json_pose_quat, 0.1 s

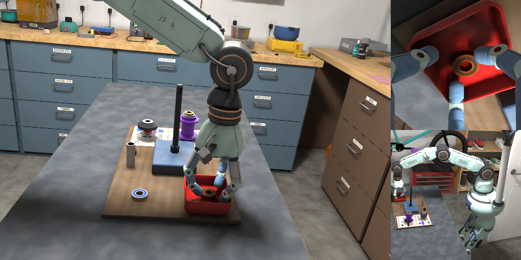R 655 -47 898, -1 -1 -100, -64 77 0, 43, tips 0 -29 147, 25 15 146, -26 16 147. Base. Camera 606 -622 1271, 0 92 -40, 99 4 9
{"arm": {"position": [0.655, -0.047, 0.898], "rotation": [0.005, 0.342, -0.940, 0.002], "gripper": 0.043, "thumb": [0.000, -0.029, 0.147], "index": [0.025, 0.015, 0.146], "middle": [-0.026, 0.016, 0.147]}, "base": [0.000, 0.000, 0.000]}

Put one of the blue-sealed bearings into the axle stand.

{"arm": {"position": [0.644, -0.049, 0.927], "rotation": [0.005, 0.338, -0.941, 0.002], "index": [0.025, 0.014, 0.146], "middle": [-0.025, 0.015, 0.147]}}
